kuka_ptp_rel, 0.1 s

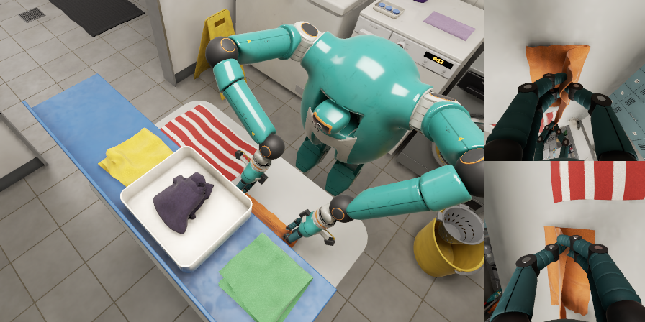R joints 115 41 -104 106 78 -72 -90, 494 -84 906, 33 -19 -92, -94 -7 -33, 0, tips 0 -5 145, 12 -3 143, -12 6 148. L joints 130 56 -139 116 -110 13 100, 495 127 894, 33 -35 -88, 94 12 31, 0, tips 0 4 145, 12 -4 146, -12 -1 147. Torso joints 460. Base. Camera 845 239 1809, -41 -37 -83, -70 72 2

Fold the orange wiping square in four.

R: PTP_REL {A1 -0.53, A2 -0.22, A3 -0.73, A4 1.53, A5 -2.52, A6 0.21, A7 2.26}
R: GRIP(0.3)
L: PTP_REL {A1 -3.80, A2 1.86, A3 3.98, A4 1.66, A5 -6.12, A6 3.77, A7 3.54}
